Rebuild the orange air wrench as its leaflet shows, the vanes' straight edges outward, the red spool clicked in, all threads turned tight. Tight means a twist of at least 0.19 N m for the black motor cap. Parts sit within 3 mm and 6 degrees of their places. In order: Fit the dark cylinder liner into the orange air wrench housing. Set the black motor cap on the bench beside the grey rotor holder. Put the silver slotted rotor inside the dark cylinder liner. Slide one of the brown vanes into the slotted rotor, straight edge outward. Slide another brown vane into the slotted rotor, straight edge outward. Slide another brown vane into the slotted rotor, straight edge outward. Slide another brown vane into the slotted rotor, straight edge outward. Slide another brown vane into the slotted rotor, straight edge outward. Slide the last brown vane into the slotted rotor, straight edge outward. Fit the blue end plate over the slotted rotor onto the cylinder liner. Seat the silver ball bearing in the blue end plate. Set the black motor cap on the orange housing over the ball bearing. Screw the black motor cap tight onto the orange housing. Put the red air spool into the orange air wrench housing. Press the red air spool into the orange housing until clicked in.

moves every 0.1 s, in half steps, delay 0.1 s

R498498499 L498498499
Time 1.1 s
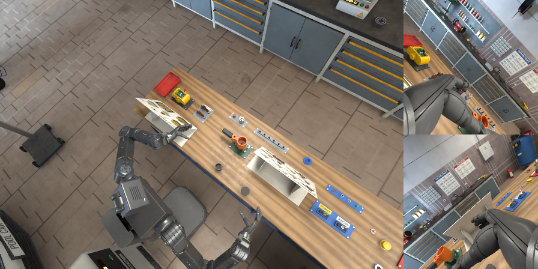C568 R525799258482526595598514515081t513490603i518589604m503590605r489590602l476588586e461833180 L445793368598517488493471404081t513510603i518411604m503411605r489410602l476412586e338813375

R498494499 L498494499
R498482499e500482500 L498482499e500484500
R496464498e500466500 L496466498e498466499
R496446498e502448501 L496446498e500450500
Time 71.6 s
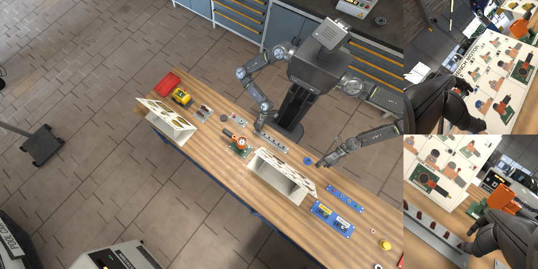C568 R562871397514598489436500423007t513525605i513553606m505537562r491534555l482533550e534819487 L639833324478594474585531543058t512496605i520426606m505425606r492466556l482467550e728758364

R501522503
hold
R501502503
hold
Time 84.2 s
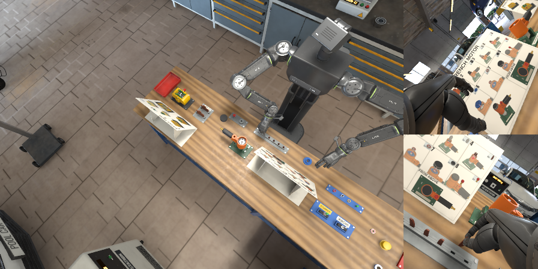C568 R565861389513598488433499425000t513533604i514544605m506536557r492534551l483533546e519780446 L639833324478594474585531543058t512496605i520426606m505425606r492466556l482467550e728758364

R420400458498510503500e472416527
R415404455498510503500e476418529
R410408452496510502500m500501499r500501499l500501499e481422528
R405412448496510502500
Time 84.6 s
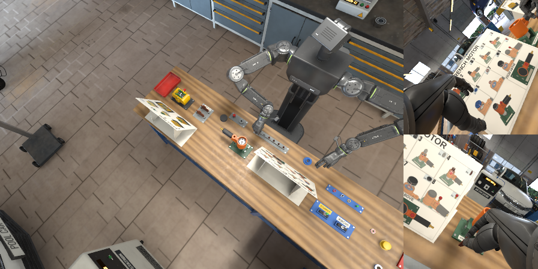C568 R553847382510598486430497429000t513533604i514544605m506537555r492534550l482534545e516770449 L639833324478594474585531543058t512496605i520426606m505425606r492466556l482467550e728759364

R401418446496510502500
R400432445498510503500
R400452445498510503500e499470504
R416480456498508503500e501484498
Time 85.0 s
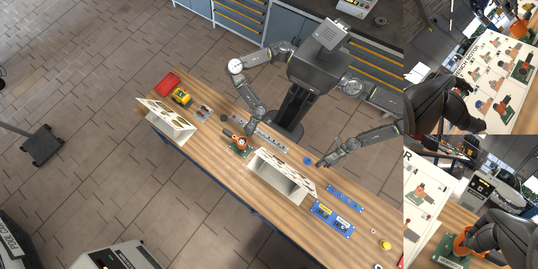C568 R535833372508598484425495434000t513533604i514544605m506537555r492535549l482534544e514759453 L639833324478594474585531543058t512496605i520426606m505425606r492466556l482467550e728758364

R444508472496506502500
R472522488
R489520498
hold
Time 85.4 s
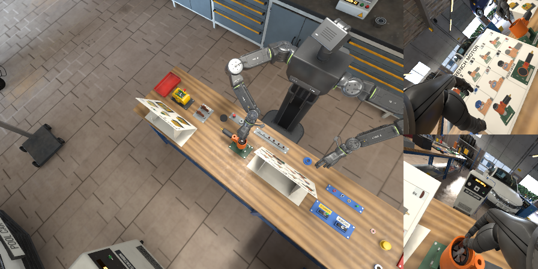C568 R528835367507598483424494436000t513533604i514544605m506537555r492535549l482534544e514760453 L639833324478594474585531543058t512496605i520426606m505425606r492466556l482467550e728758364

hold
hold
R502510504501498498500
R505522503504496498500
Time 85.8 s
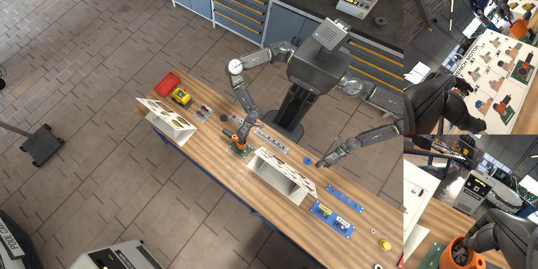C568 R528836367507598482424494436000t513533604i514544605m506537555r492535549l482534544e514760452 L639833324478594474585531543058t512496605i520426606m505425606r492466556l482467550e728758364

R505530503
R502532504
R501530503
R501528503
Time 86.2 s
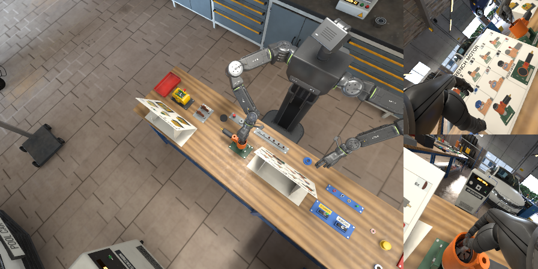C568 R528841368508598484425496434000t513533604i514544605m506537555r492535549l482534544e514763451 L639833324478594474585531543058t512496605i520426606m505425606r492466556l482467550e728758364

R501518503
R501510503
hold
hold
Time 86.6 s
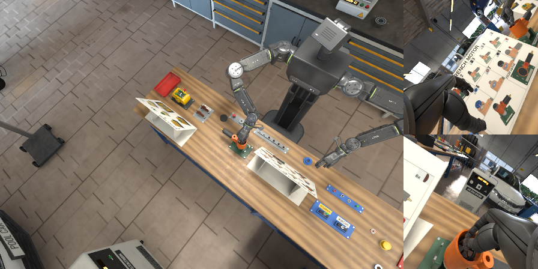C568 R529844367508598484425496434000t513533604i514544605m506537555r492535549l482534544e515765451 L639833324478594474585531543058t512496605i520426606m505425606r492466556l482467550e728758364

hold
R499506504
R499514504t502506498i501495498r500501499e504502491
R499522504t500502499i500498499r500500499e504506491
R499522502t500499500i500501500r500499500e504508491
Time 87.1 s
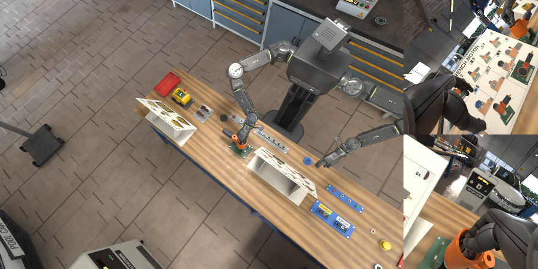C568 R528846368508598484425496434000t513533604i514545605m506537555r492535548l482534544e515766450 L639833324478594474585531543058t512496605i520426606m505425606r492466556l482467550e728758364

Rt500498500i500501500r500499501e502514497
Rt500498500i500502500
Rt500498500i500502500
R499498504t500495500i499506500m500500501r500500501l500500501
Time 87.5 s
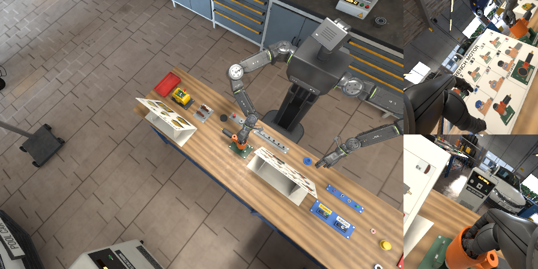C568 R528847367508598484425496434000t513531604i514547605m506537555r492534549l482534544e515767450 L639833324478594474585531543058t512496605i520426606m505425606r492466556l482467550e728758364

Ri499506500m500500502r500500503
Rt500496500m500498504l501498503
R501498503m500498504r499500503l500499504
Rm500499503r499500503
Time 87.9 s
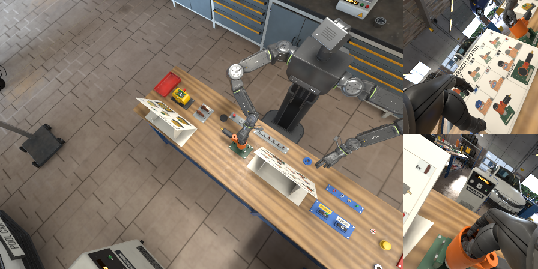C568 R528847368508598484425496434005t512526604i513552605m506536558r492534552l482533546e515767450 L639833324478594474585531543058t512496605i520426606m505425606r492466556l482467550e728758364

R501490503r500500502l500500502
R501472503m500500502r500500502
R510458507500498500500l500500501
R529452514l500500501e494470508
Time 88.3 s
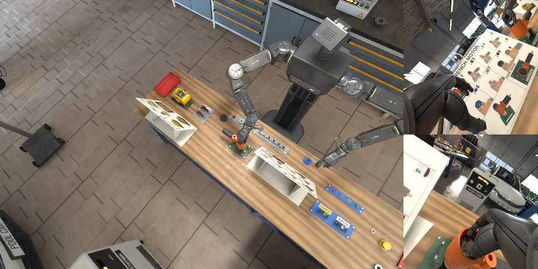C568 R528845367508598484425495434006t512526604i513553605m506536560r492534555l482533549e515766450 L639833324478594474585531543058t512496605i520426606m505425606r492466556l482467550e728758364

R557466523501494498500m499501501e501476503
R583494534501492498500e504496491
R602524539502492497500m500501501e509520479
R611546543502492497500e514542471
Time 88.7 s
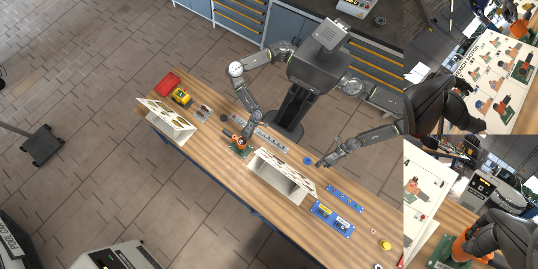C568 R540842372509598485427496431006t512526604i513553605m505536562r492534555l482533550e515764450 L639833324478594474585531543058t512496605i520426606m505425606r492466556l482467550e728758364

R611558543502492497500e519552464 Le500506500
R609566542502490497500e523560462
R607572542501490498500e528564458
R603574540501490498500e535572458
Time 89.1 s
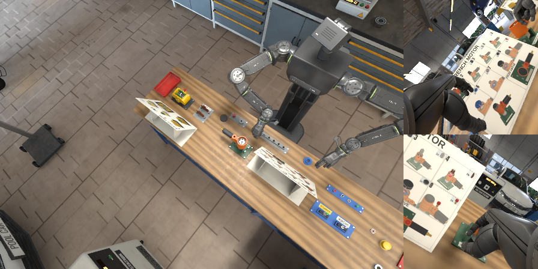C568 R558852378511598487431498428007t512526604i513553605m506537562r492534555l482533550e518773444 L639833324478594474585531543058t512496605i520426606m505425606r492466556l482467550e728759365

R599578539501490498500e538574461
R591580537502492497500e542576466
R575576531502492497500e539568473
R553570521e534558482
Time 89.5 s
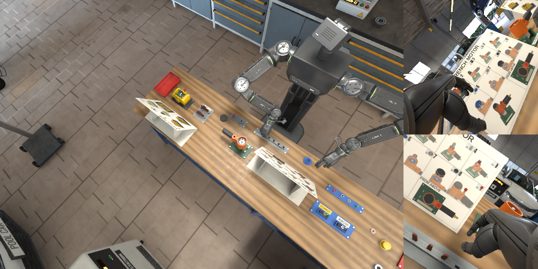C568 R574865384513599489434500425007t512526604i513553605m506537562r492534555l482533550e525785438 L639833324478594474585531543058t512496605i520426606m505425606r492466556l482467550e728759365

R530560513e526546491
R514550507498498499500e518536498
R504536505
hold
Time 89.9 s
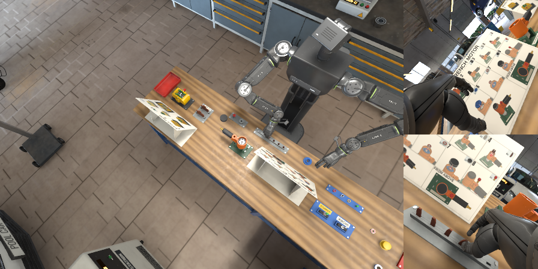C568 R578874385514598489436500424007t512526604i513553605m506537562r492534555l482533550e529792437 L639833324478594474585531543058t512496605i520426606m505425606r492466556l482467550e728759365

R499508504
hold
hold
hold
R499500502
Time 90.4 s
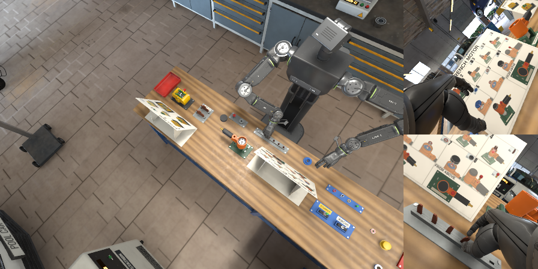C568 R578875385514598488436500423007t512526604i513553605m506537562r492534555l482533550e529793437 L639833324478594474585531543058t512496605i520426606m505425606r492466556l482467550e728759365

R497500501502500501500t500502500i500497500
Rt500504500i500495500
Rt500504500i501495500
Rt500504500i501494500
Rt500504500i501495500
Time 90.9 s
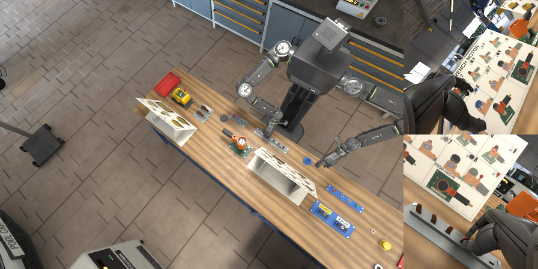C568 R577875385513599489436500423000t513530604i514548606m506537562r492534555l482533550e529793437 L639833324478594474585531543058t512496605i520426606m505425606r492466556l482467550e728759365

Rt500504500i501495499
R501498503t500504500i500496499
R501490503t500502499
R501480503t501506498i501493498m500500499r500500499l500500499
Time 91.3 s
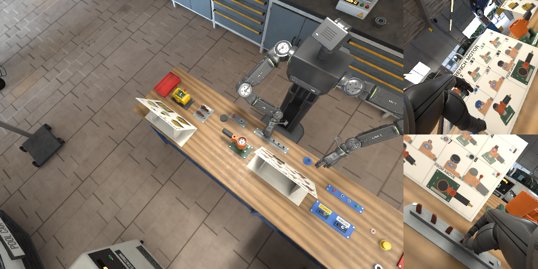C568 R577875385513599489436500423000t512532605i514545606m506537562r492534555l482533550e529792437 L639833324478594474585531543058t512496605i520426606m505425606r492466556l482467550e728759365

R498470503t501507497i502492497m500500497r500500498l501500498
R496464502i501492497
R482452498499502502500m500500497r500500498l501500498e482464502
R466438494t501507498m500500497r500500498l500500498e473450508
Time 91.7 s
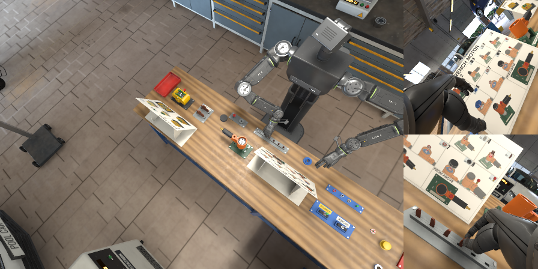C568 R577870385513599489436500423000t513532604i514543605m506537559r492534553l483533548e527789437 L639833324478594474585531543058t512496605i520426606m505425606r492466556l482467550e728759365

R443422488499506502500r500500498e463432519
R428410486497506501500e457422532
R416404482497508501500m500500497r500500498l500501498e456416541
R408404482496508502500e458418549
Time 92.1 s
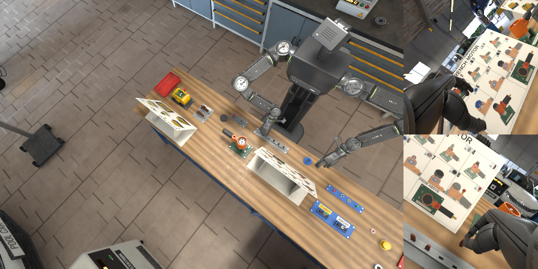C568 R566856382512598488433499426000t512532604i514543605m506537556r492534551l482533546e520777442 L639833324478594474585531543058t512496605i520426606m505425606r492466556l482467550e728759365

R403406479498508503500e464422550
R402410478498508503500r500501498l500501499e468420551
R397414477499508502500
R396416476498508503500
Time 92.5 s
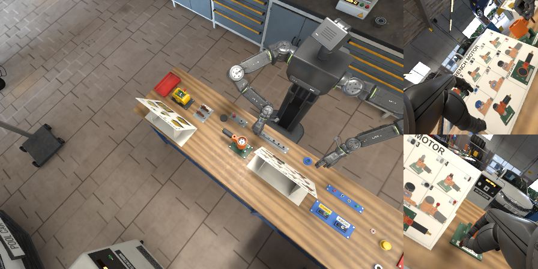C568 R552843379510599486430497428000t512532604i514543605m506537554r492535549l482534544e516768448 L639833324478594474585531543058t512496605i520426606m505425606r492466556l482467550e728759365

R391422476498508503500
R388434476498508503500e488454543
R392464478498506503500e493474529
R402496481496506502500e495494518
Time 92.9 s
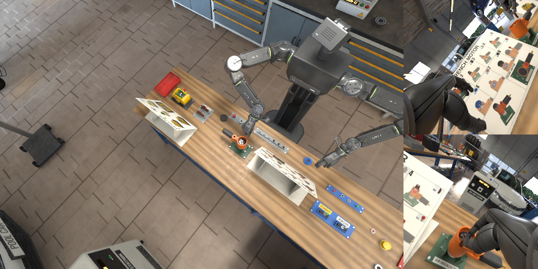C568 R532830374508598485427495432000t512532604i514543605m506537554r492535549l482535544e513757458 L639833324478594474585531543058t512496605i520426606m505425606r492466556l482467550e728759365

R431526488
R463538494499504502500
R487530498
hold
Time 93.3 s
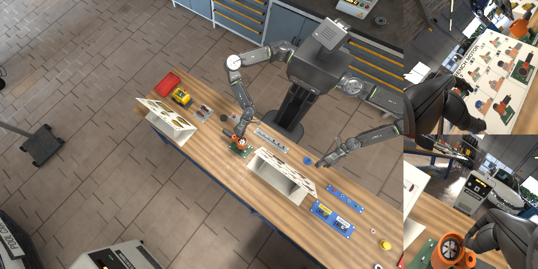C568 R523835372507598484425495434000t512532604i514543605m506537554r492535549l482535544e512759458 L639833324478594474585531543058t512496605i520426606m505425606r492466556l482467550e728759365

R501506503
hold
hold
hold
